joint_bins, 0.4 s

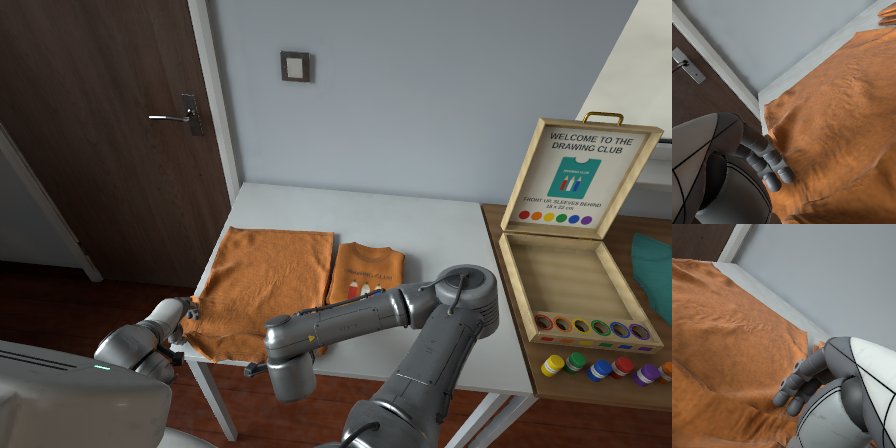R joints 73 47 -91 140 -162 97 -70, 462 -111 33, 26 1 -97, 97 3 26, 41, tips 14 22 134, 25 79 136, 6 79 135, -11 80 131. L joints -2 14 -36 141 -21 -90 33, 456 169 31, 24 0 -97, -97 -2 -24, 41, tips 14 -22 134, 25 -79 136, 7 -80 135, -11 -79 131. Torso joints 634. Base. Camera 25 -223 863, 71 7 -70, 13 -99 4

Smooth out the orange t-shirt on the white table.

143 141 141 130 165 115 120 102 128 128 128 128 128 128 128 128 128 128 128 128 159 128 154 136 181 75 112 101 128 128 128 128 128 128 128 128 128 128 128 128 128 128 128 128
